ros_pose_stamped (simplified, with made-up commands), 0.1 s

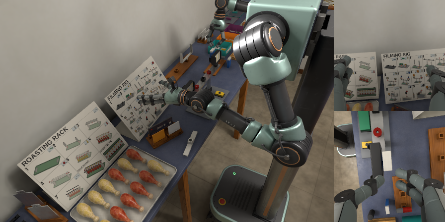R 434 -381 271, 4 25 -97, 100 -8 2, 18, tips 0 -17 144, 12 18 146, -12 18 146. L 453 238 383, 98 -7 -18, -10 -99 -11, 126, tips 0 75 145, 12 -74 147, -12 -74 147. Base. Camera -44 828 1000, 43 -58 -69, -85 -51 -11
right_pose: {position: {x: 0.4335, y: -0.3807, z: 0.2715}, orientation: {x: -0.729, y: -0.672, z: -0.100, w: 0.079}}
right_gripper: {position: 0.0180}
right_thumb: {thumb_x: 0.0000, thumb_y: -0.0168, thumb_z: 0.1439}
right_index: {index_x: 0.0115, index_y: 0.0183, index_z: 0.1462}
right_middle: {middle_x: -0.0115, middle_y: 0.0183, middle_z: 0.1460}
left_pose: {position: {x: 0.4526, y: 0.2382, z: 0.3830}, orientation: {x: -0.765, y: 0.072, z: -0.639, w: 0.012}}
left_gripper: {position: 0.1261}
left_thumb: {thumb_x: 0.0000, thumb_y: 0.0751, thumb_z: 0.1454}
left_index: {index_x: 0.0115, index_y: -0.0741, index_z: 0.1465}
left_middle: {middle_x: -0.0115, middle_y: -0.0741, middle_z: 0.1465}
base: {forward: 0.0000, left: 0.0000, turn_left: 0.000}

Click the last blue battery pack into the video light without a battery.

right_pose: {position: {x: 0.4274, y: -0.4298, z: 0.2513}, orientation: {x: -0.726, y: -0.680, z: -0.086, w: 0.061}}
right_gripper: {position: 0.0272}
right_thumb: {thumb_x: 0.0000, thumb_y: -0.0218, thumb_z: 0.1449}
right_index: {index_x: 0.0115, index_y: 0.0215, index_z: 0.1462}
right_middle: {middle_x: -0.0115, middle_y: 0.0217, middle_z: 0.1460}
left_pose: {position: {x: 0.4523, y: 0.2371, z: 0.3833}, orientation: {x: -0.766, y: 0.073, z: -0.639, w: 0.012}}
base: {forward: 0.0001, left: 0.0000, turn_left: 0.000}
